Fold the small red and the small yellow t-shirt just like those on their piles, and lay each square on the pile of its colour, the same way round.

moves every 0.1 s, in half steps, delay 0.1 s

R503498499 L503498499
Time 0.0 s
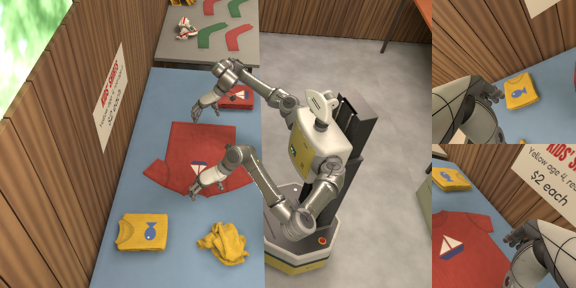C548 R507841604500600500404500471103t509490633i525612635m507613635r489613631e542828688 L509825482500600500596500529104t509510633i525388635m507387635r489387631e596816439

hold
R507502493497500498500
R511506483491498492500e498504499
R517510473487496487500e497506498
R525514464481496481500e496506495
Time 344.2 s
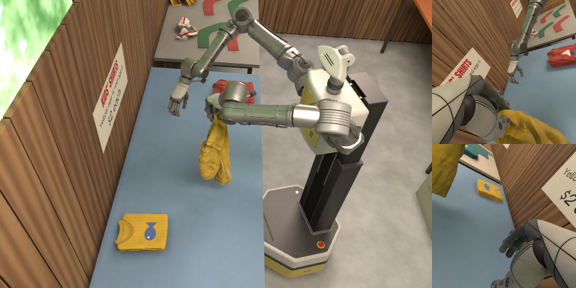C548 R473847621500600500445500416049t513518634i525584635m507584635r488584632e549753687 L518770530501600500561499420000t519450631i527437636m507438635r489444632e604704465

Lt504467479
Lt504467479
Lt504467479
Lt504467479
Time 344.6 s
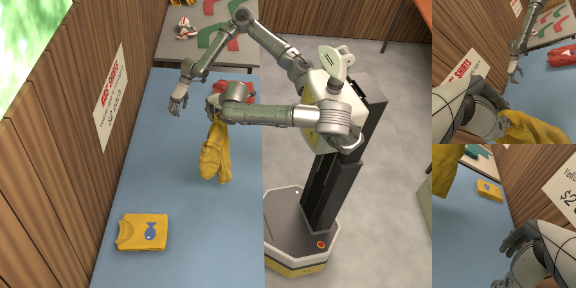C548 R473847621500600499445500416049t513518634i525584635m507584635r488584632e549753687 L518770530501600500561499420000t519450631i527437636m507438635r489444632e604704465

Lt504467479
Lt504467479
Lt504467479
Lt504467479
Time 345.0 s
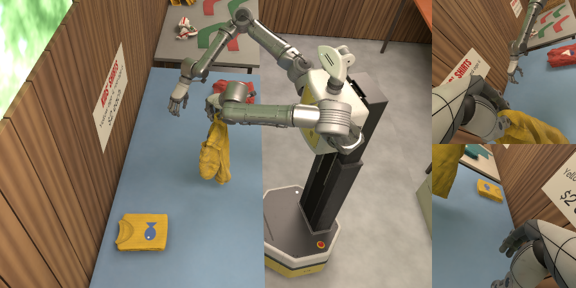C548 R473847621500600500445500416049t513518634i525584635m507584635r488584632e549753687 L518770530501600500561499420000t519450631i527437636m507438635r489444632e604704465

Lt504467479
Lt504467479
Lt504467479
Lt504467479
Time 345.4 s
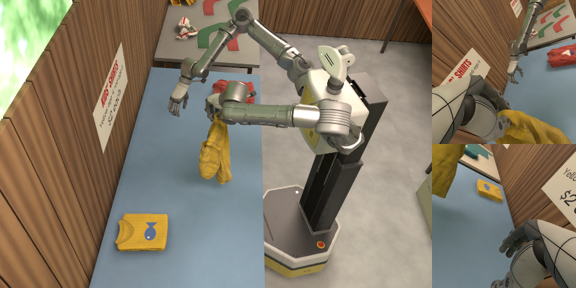C548 R473847621500600500445500416049t513518634i525584635m507584635r488584632e549753687 L518770530501600500561499420000t519450631i527437636m507438635r489444632e604704465

Lt504467479
Lt504467479
Lt504467479
Lt504467479
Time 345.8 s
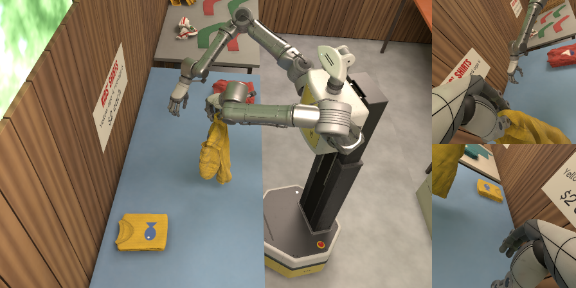C548 R473847621500600500445500416049t513518634i525584635m507584635r488584632e549753687 L518770530501600500561499420000t519450631i527437636m507438635r489444632e604704465

Lt504467479
Lt504467479
Lt504467479
Lt504467479
Lt504467479
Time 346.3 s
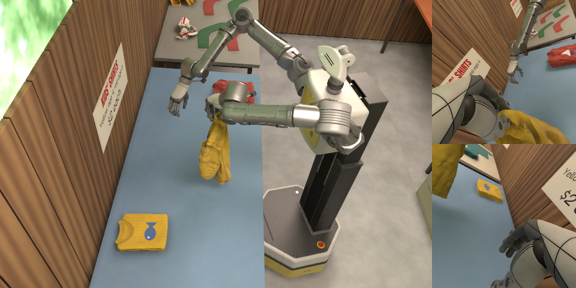C548 R473847621500600500445500416049t513518634i525584635m507584635r488584632e549753687 L518770530501600500561499420000t519450631i527437636m507438635r489444632e604704465

Lt504467479
Lt504467479
Lt504467479
Lt504467479
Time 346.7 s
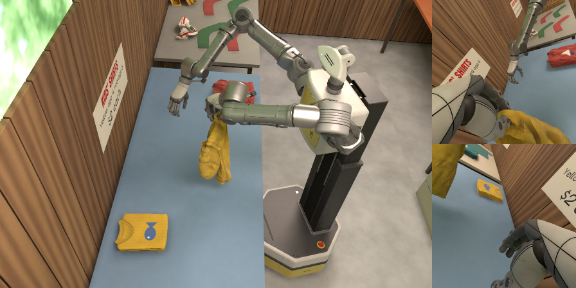C548 R473847621500600500445500416049t513518634i525584635m507584635r488584632e549753687 L518770530501600500561499420000t519450631i527437636m507438635r489444632e604704465

Lt504467479
Lt504467479
Lt504467479
R504496498 L503498499500502500500t504467479
R507490497499502497500 L503498499500506500500t504467479
R509484494497502493500 L504500498500512500500t504467479e480520487
R511478490492504490500 L502500497502518501500t504467479
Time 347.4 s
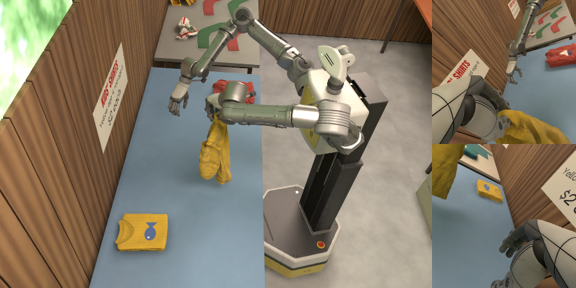C548 R474845620502600498444500417049t513518634i525584635m507584635r488584632e549753687 L518770531501600500557499418000t519450631i527437636m507438635r489444632e602705463

R512474489491506487500r500501500 L499500497502524501500t504467479
R513468487488508485500i500501500 L502500501500528500500t504467479
R514466485486510484500t500499500m500501500 L502500501500532500500t504467479
R517466485487510482500 L502500501500534500500t504467479
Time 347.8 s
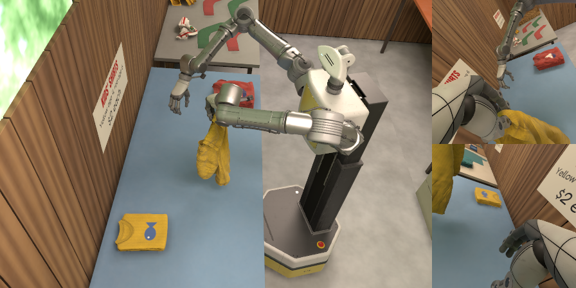C548 R476840618511599491440499420050t513518634i525584635m507584635r488585632e550753688 L517770531501600500541500409000t519450630i527437636m507438635r489444632e599709461

R516466482487508482500t500499500 L503500499500534500500t504467479
R515466481487508482500 L501500498500534500500t504467479
R514468483485510483500t500499500i500501500r500501500 L500500500500534500500t504467479
R514468483485510483500 L502500501501534498500t504467479
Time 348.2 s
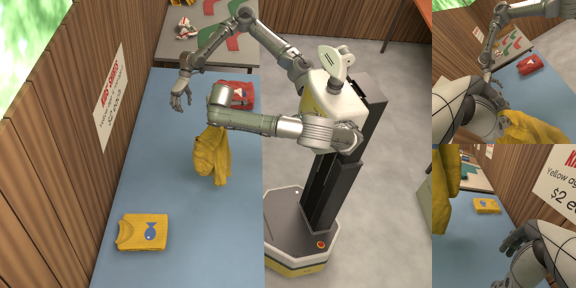C548 R480832613524594478434499425051t513517634i525585635m507585635r488585632e551753690 L517770531500600500513500401000t519450630i527437636m507439635r489444632e590716461

R516470482486508484500m500501500e496498495 L502500501501532498500t504467479
R515470481485508486500 L502502501500532500500t504467480
R513470480485510486500t500499500i500501500r500501500 L503502499500534500500t504467480
R513472480485510483500 L503500499500534500500t504467479m499515493
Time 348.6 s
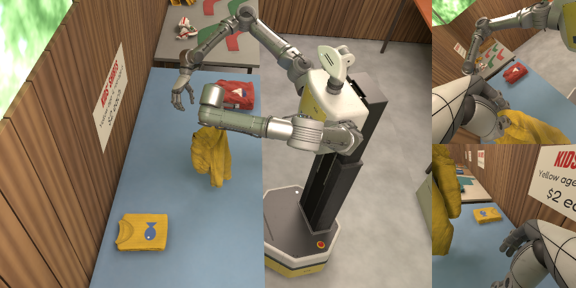C548 R482826609532589467430499429053t513516634i525585635m507586635r488586632e552752690 L517771532500600500490500400000t519450630i527437636m507438635r489444632e586719463

R513476480484508485500m500501500 L501500498500534500500t504467479i493528487
R513476480485508486500 L502500501500534500500t504467479
R514476478485508486500t500499500i500501500r500501500 L502500501500534500500t504467479r500501500
R512476477484508488500e498520506 L503500499500532500500t504466479
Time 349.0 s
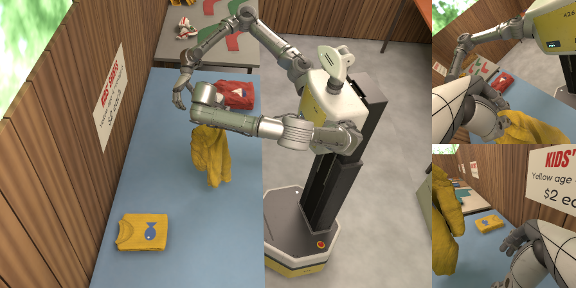C548 R485820604540579454424500435054t513516634i525586635m507586635r488587632e553753691 L516771532500600500462500408000t519450631i526437636m506439635r489445632e578724468

R512478477484510488500m500501500e499528509 L503500499500532500500t504466479
R512478477483510486500e497524505 L502500501498534499500t504466479i494529486
R512478477483508486500t500499500i500501500r500501500e497526505 L502500501498534499500t504466479m499515493
R511480476484508488500e497526505 L502500501500534500500t504466479i494529486
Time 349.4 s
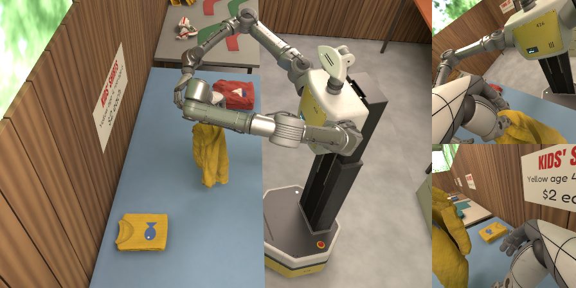C548 R487815599544568442420500440056t513515634i525587635m507587635r488587631e553758694 L516771532501600500439500420000t519450631i525437636m506440635r489445632e572727474

R512480474483510489500t500499500e497526505 L503500499500534500500t504466479
R513480473483510489500e497528505 L503500499500534500500t504466479r500501500
R511482471483508489500t500499500i500501500m500501500r500501500e495532504 L504500500500532500500t504466479
R512482470483508489500e495534504 L504500500499532502500t504466479
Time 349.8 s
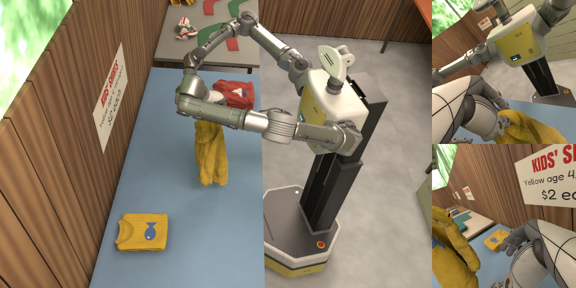C548 R489811593545557431416500445057t513514634i525588635m507587635r488588631e554763696 L516772533501600501421501439000t519450631i526436636m504441635r489446632e568729480

R511484471483508489500e496530502 L503500499499532502500t504466479
R509486475484508492500e494522498 L503500499498528499500t504466478i494530485
R507488478487506494500e494522498 L503498499498524499500t504466478
R506490483492504495500e494522498 L503498499500518500500t504466479
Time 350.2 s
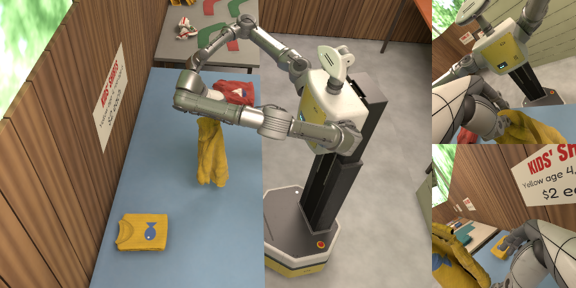C548 R491808587544545423413500450058t513514634i525588635m507588635r488589631e554768696 L515772533501600500410501457000t519449631i526436636m504441635r489446632e565731486

R506494487493504496500 L504498500500512500500t504466479
Lt504466479
Lt504466479
Lt504466479
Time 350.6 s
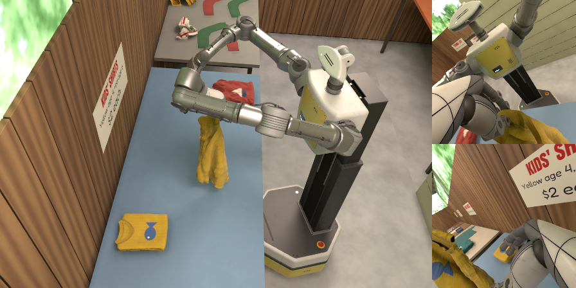C548 R491807585544542420412500452058t513514634i525588635m507588635r488589631e554769697 L515772533501600500407501462000t519449631i526436636m504441635r489446632e564731488

Lt504466479
Lt504466478
Lt504466478
Lt504466478
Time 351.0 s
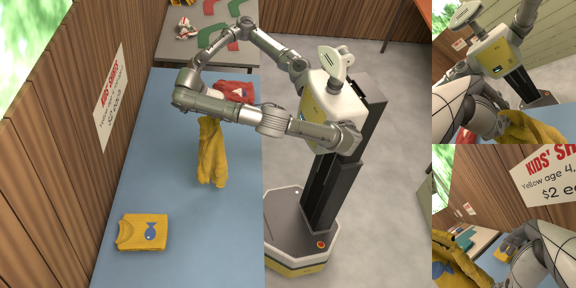C548 R491807585544542420412500452058t513514634i525588635m507588635r488589631e554770697 L515772533501600500407501462000t519449631i526436636m504441635r489446632e564731488

L507500497t504466478
Lt504466478
R505498496 L504498498t504466479
Lt504466479
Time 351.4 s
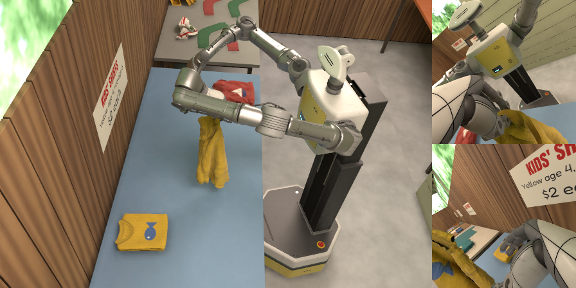C548 R491807585544542420412500452058t513514634i525588635m507588635r488589631e554769697 L516772533501600500408501462000t519449631i527436636m504441635r489446632e564731488

Lt504466479
R503496499 Lt504466478
Lt504466478
Lt504466478
Lt504466478
Lt504466478
Lt504466478
Lt504466478
Lt504466478
Lt504466478
Lt504466478
Lt504466478
Lt504466478
Lt504466478
Lt504466478
Lt504466478
Lt504466478
Lt504466478
Lt504466478
Lt504466479
Lt504466479
Lt504466478
Lt504466478
Lt504466478
Lt504466478
Lt504466478
Lt504466478
Lt504466478
Lt504466478
Lt504466478
Lt504466478
Lt504466478
Lt504466478
Lt504467478
Lt504467478
Lt504467478
Lt504467479
Lt504467479
Lt504467479
Lt504467479
Lt504467479
Lt504467479
Lt504467479
Lt504467479
Lt504467479
Lt504467479
Lt504467479
Lt504467479
Lt504467479
Lt504467479
Lt504467479
Lt504467479
Lt504467479
Lt504467479
Lt504467479
Lt504467479
Lt504467479
Lt504467479
Lt504467479
Lt504467479
Lt504467479
Lt504467479i493531485
Lt504467479
Lt504467479
Lt504467479
Lt504467479
Lt504467479
R504498493 Lt504467479m501514493
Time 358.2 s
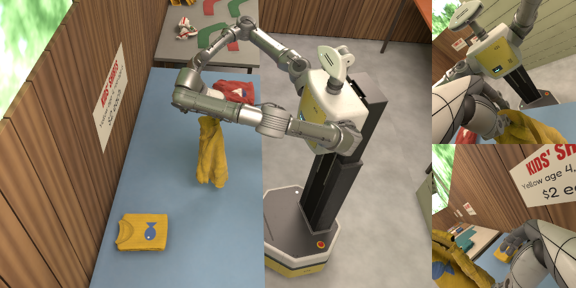C548 R491807585544542420412500452058t513514634i525588635m507588635r488589631e554769697 L516772533501600500407501462000t519448631i526436637m504441635r489446632e564731488

R509496487498502499500 Lt504467479
R511492479498504499500e495508497 Lt504467479
R515490469498508499500i500499500e493508496 Lt504467479m502513493
R520492458496510500500t500501500m500499500r500499500 Lt504467479
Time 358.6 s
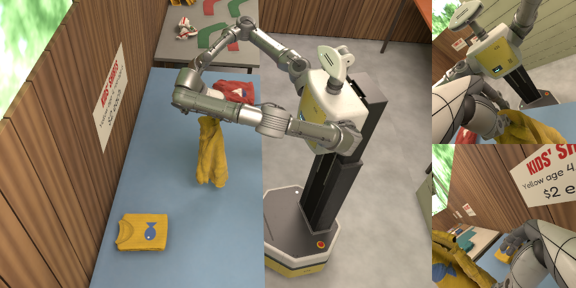C548 R493806581541541419411500455058t513514634i525588635m507588635r488589631e554770697 L515772533501600500407501462000t519448631i526436637m504442635r489446632e564731488

R521492449496510500500 Lt504467479
R522492443497510498500t500502500i500499500 Lt504467479r500501500
R523492441497508498500t500501500m500499500r500499500 Lt504467479
R523494441497506501500 Lt504467479
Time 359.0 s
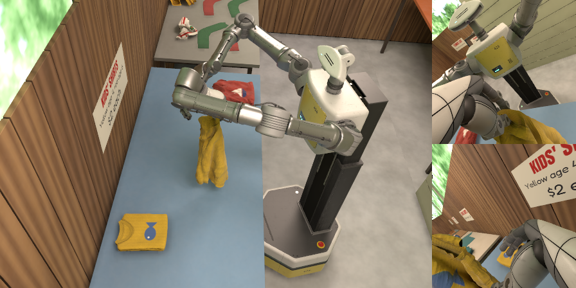C548 R497805569536537415408500461056t513515634i525587635m507587635r488588631e550761691 L516772533501600500407501462000t519448631i526436637m505442635r489447632e564731488

R523498441500504500500 Lt504467479
R522498443500504500500 Lt504467479
R522502443502504501500 Lt504467479
R520504446 Lt504467479
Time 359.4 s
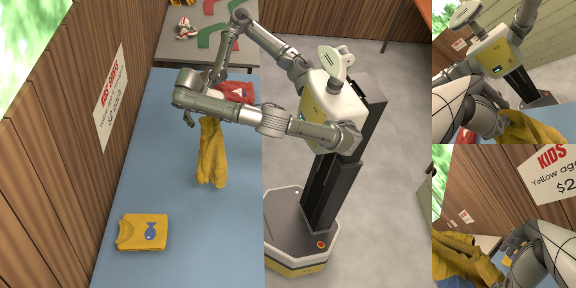C548 R501805557534537413407500464055t513515634i525587635m507587635r488587631e544747678 L516772533501600500407501462000t519448631i526436637m505442635r489447632e564731488

R518504452 Lt504467479
R515506462500502500500 Lt504467479
R511504471 Lt504467479
R509500482 Lt504467479
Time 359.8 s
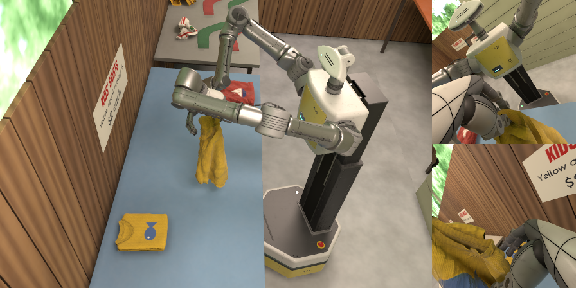C548 R503806549533537413406500465055t513515634i525587635m507587635r488587631e540743670 L515772533501600500407501462000t519448631i526436637m505442635r489447632e564731488

R505500492 Lt504467479
Lt504467479
Lt504467479
Lt504467479
R504498498t500503500i500497500m500497500r500497500 Lt504467479
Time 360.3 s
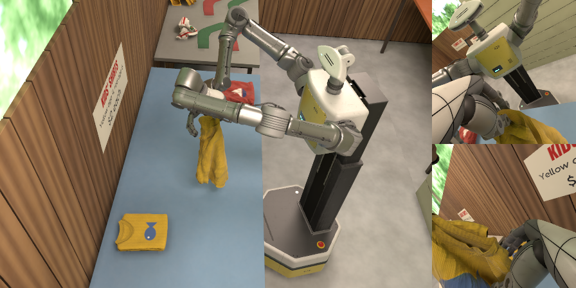C548 R504807548533537413406500465055t513515634i525587635m507587635r488587631e539742668 L516772533501600500407501462000t519448631i526436637m505442635r489447632e564731488

Rt501506500i500493500m500493500r500493500 Lt504467479
Rt501509500i500490500m500490500r500490500 Lt504467479
Rt502511500i500489500m500489500r500489500 Lt504467479
Rt502510500i500495500m500495500r500495500 Lt504467479
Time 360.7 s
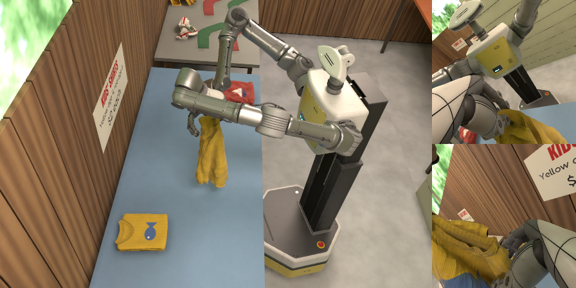C548 R504807547533537413406500465037t514523634i525577635m507577636r488578632e539742668 L516772533501600500407501462000t519448631i526436637m505442635r489447632e564731488

Rt501503500i500495500m500495500r500495500 Lt504467479
Rt501503500i500496500m500497500r500496500 Lt504467479
Rt500508498i499494499m500496499 Lt504467479
Rt500501500i500499500m500499500r500499500 Lt504467479
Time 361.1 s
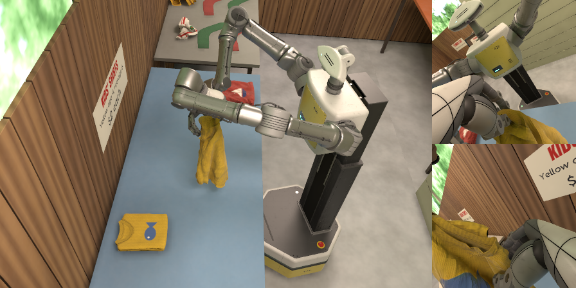C548 R504807547533537413406500465025t515530634i525571635m507572635r488572632e539742668 L516772533501600500407501462000t519448631i526436637m505442635r489447632e564731488

Rt500503500i500498500m500498500 Lt504467479
Rt501512497i499493498m500496499r500496500 Lt504467479
Rt500500501i500498500m500498500r500496500 Lt504467479
Rt500501501i500497501m500495500r500494500 Lt504467479
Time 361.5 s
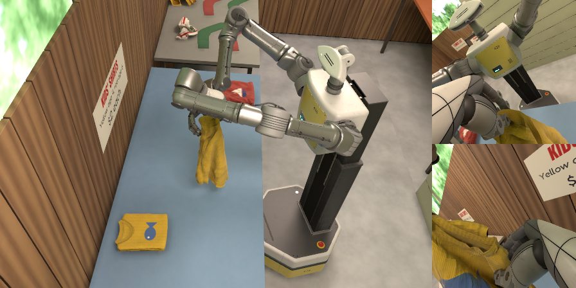C548 R504807547533537413406500465014t516537633i524566634m507569635r488570632e539742668 L516772533501600500407501462000t519448631i526436637m505442635r489447632e564731488

Rt500498502r500494500 Lt504467479
Rt500503500i500496500m500495500r500494500 Lt504467479
Rt501505500i500494500m500495500r500494500 Lt504467479
Rt501505500i500494500m500495500r500494500 Lt504467479
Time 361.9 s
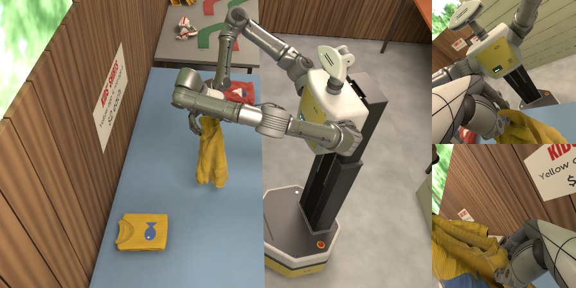C548 R504807547533537413406500465010t516537634i525564636m507564635r488562632e539742668 L516772533501600500407501462000t519448631i526436637m505442635r489447632e564731488

Rt501504500i500495500m500495500r500494500 Lt504467479
Rt501505500i500494500m500495500r500494500 Lt504467479
Rt501504500i500494500m500495500r500494500 Lt504467479
Rt501504500i500494499m500495500r500495499 Lt504467479
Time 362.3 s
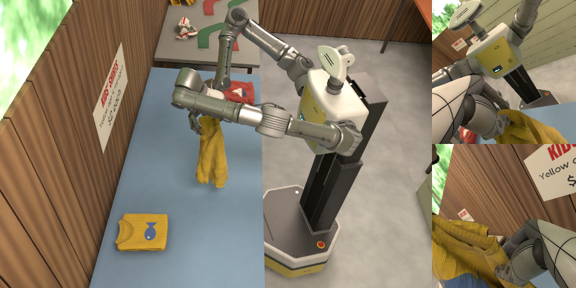C548 R504807547533537413406500465000t517542635i525558636m507558636r488555632e539742668 L516772533501600500407501462000t519448631i526436637m505442635r489447632e564731488

Rt501506500i500493498m500494500 Lt504467479
Rm500494499 Lt504467479
Rt502518494i497489496m499494497r500499500 Lt504467479
Rt505536483i494479491m499488493 Lt504467479
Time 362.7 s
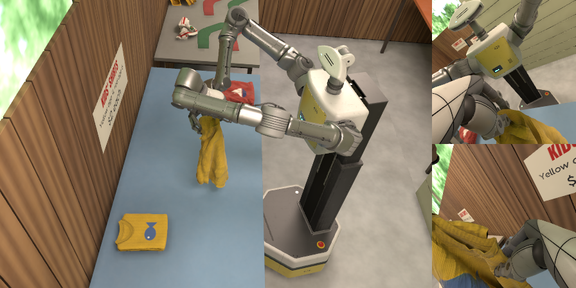C548 R504807547533537413406500465000t517542636i526555636m507556637r488552631e539742668 L516772533501600500407501462000t519448631i526435637m505442635r489447632e564731488

Rt508550470i491471485m498483490 Lt504467479
Rt508550470i492471484 Lt504467479
Rt508550470 Lt504467479
Rt508550470 Lt504467479
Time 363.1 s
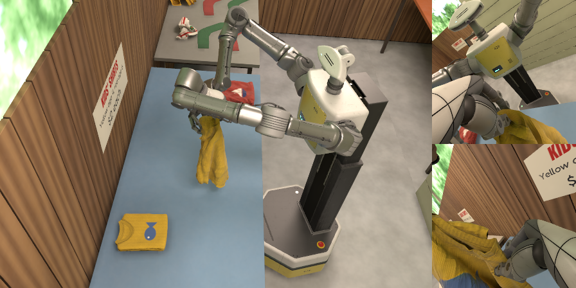C548 R504807547533537413406500465000t517543635i526554636m507555636r488551631e539742668 L516772533501600500407501462000t519448631i526435637m505442635r489447632e564731488

Rt507549470 Lt504467479
Rt507549470 Lt504467479
Rt507549470 Lt504467479
Rt507549470 Lt504467479
R501496498502498501500t507549470 Lt504467479
R496492500505496503500t507549470 L504500498500496500500t504467479
R488488500510492504500t507549470 L505500496500490500500t504467479
R481484497514490504500t507549470 L505500496500486500500t504467479
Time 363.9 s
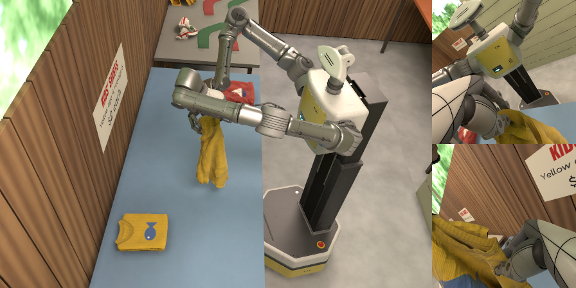C548 R503806548534540415407499462000t517543635i526554636m507555636r488551631e540741668 L515772533501600500408501460000t519448631i526435637m505442635r489447632e564731487

R475480494518486509500t507549470 L505500496502482501500t504467479
R473478494521484511500t507549470 L506502494502478501500t504467479
R470476495521482511500t507549470 L504504493500476500500t504467479
R470474495522480514500t507549470e483532496 L504502493500476500500t504467479e508496484
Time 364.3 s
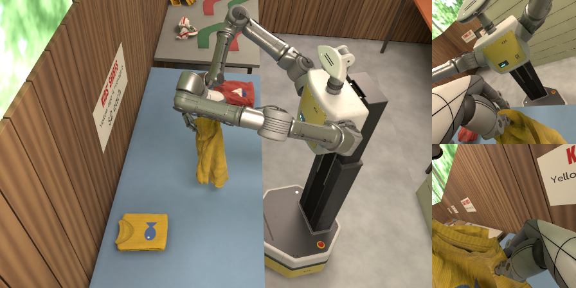C548 R497803547540553426412500452000t517543635i526555636m507555636r488551631e539741666 L516773532501600500415501447000t519448631i526435637m505442635r489447632e566730482

R470474495522480514500t507548470 L505502496500476500500t504467479
R472474496521482516500t507548470i491471484 L506502494500474500500t504467479
R475474494519482515500t507548471 L505502492502474501500t504467479
R479474492518480516500t507548471 L505502492502474501500t504467479
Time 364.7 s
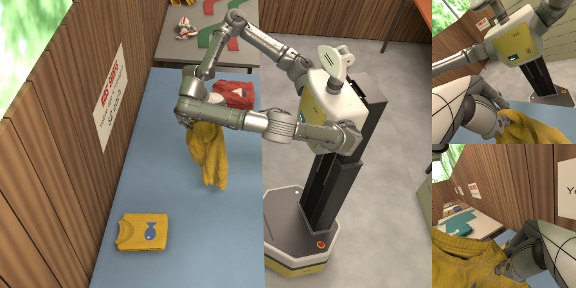C548 R490799547544567440420500441000t517544635i526555636m507555636r488551631e536744664 L516774532501600499425501433000t519448631i526435637m505442635r489447632e569728478

R480474490518478516500t507548471 L505502492500474500500t504467479
R480472490518478516500t507548471 L505502492500474500500t504467479
R483472489517478518500t507548471 L504502493500474500500t504467479
R485472483514480519500t507548471 L505502492502474501500t504467479
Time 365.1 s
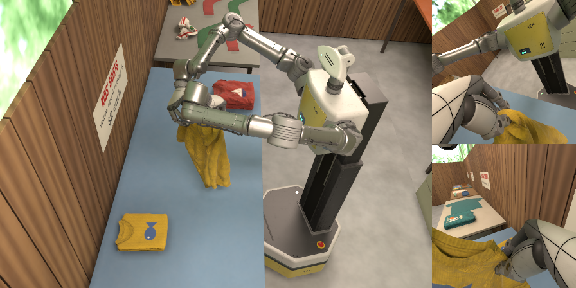C548 R484793546543581460432500427000t517544635i526555636m507555636r488551631e532745655 L516775530501600500442500418000t519448631i526435637m505442635r489447632e574727471

R485474479514478519500t507547471 L505500492502474501500t504467479
R487474475514478519500t507547471 L506500490500474500500t504467479
R487474473513478520500t507547471 L505502489500474500500t504467479
R488474471513478520500t507547471e490492434 L506502490499474502500t504467479
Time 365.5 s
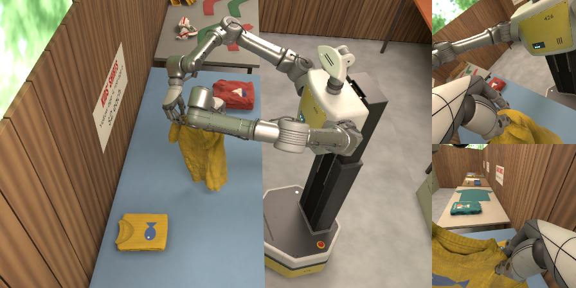C548 R481789543537589474443500418000t517544635i527555636m507555636r488551631e530744647 L517776528501600500457500410000t519448631i526435637m505442635r489447632e577726467

R487472468510478521500t507547471e492490431 L506500490499472502500t504467479e521490482
R489470465510478521500t507547471 L506500490502472501500t504467479e521490482
R490472463510478521500t507547471 L505500489502474501500t504467479
R491474461508476521500t507547471i490471484 L506502487500472500500t504467479
